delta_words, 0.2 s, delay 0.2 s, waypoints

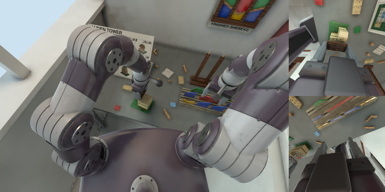R 320 570 295, 0 100 1, 85 0 -53, 71. L -17 643 363, -1 100 0, 46 0 89, 63. Base. Camera 789, 0 88 47, 100 0 0

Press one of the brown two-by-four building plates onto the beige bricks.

R left 1 tipaway 0 L right 5 down 10 ccw 2 close 10 B500500500
